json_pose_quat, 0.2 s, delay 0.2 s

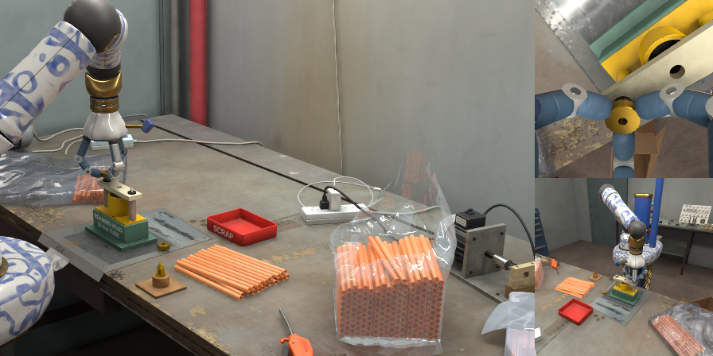R 481 252 122, 0 0 -100, -91 -41 0, 20, tips 0 -18 132, 16 8 132, -15 9 132. Base. Camera -387 -1312 718, 61 72 -32, 77 -64 2
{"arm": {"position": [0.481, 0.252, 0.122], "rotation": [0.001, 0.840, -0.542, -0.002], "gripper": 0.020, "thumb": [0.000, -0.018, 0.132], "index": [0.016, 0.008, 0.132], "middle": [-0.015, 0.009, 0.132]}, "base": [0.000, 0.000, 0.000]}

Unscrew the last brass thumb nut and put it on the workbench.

{"arm": {"position": [0.482, 0.253, 0.124], "rotation": [0.001, 0.748, -0.664, -0.002], "gripper": 0.024, "thumb": [0.000, -0.021, 0.132], "index": [0.018, 0.010, 0.133], "middle": [-0.017, 0.009, 0.132]}}
